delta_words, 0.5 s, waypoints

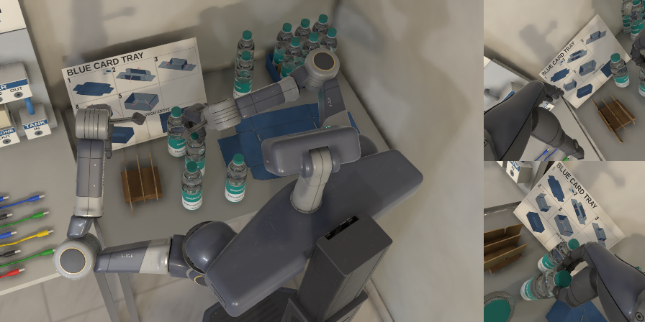R -41 1416 1006, 0 100 0, -60 0 80, 24, tips 15 22 124, 24 61 125, 6 61 125, -10 41 57, -21 41 52. L -263 1283 898, 0 100 0, 19 0 -98, 96, tips 15 12 123, 21 -106 124, 4 -106 125, -13 -107 122, -28 -104 102. Base. Camera 1635, 6 84 54, 100 -7 0

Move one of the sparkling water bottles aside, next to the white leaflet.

R right 54 up 18 away 86 ccw 4 close 15t501520495i498489497m499491497r499502498l500501499 L right 1 up 1 tipaway 0 B500500500
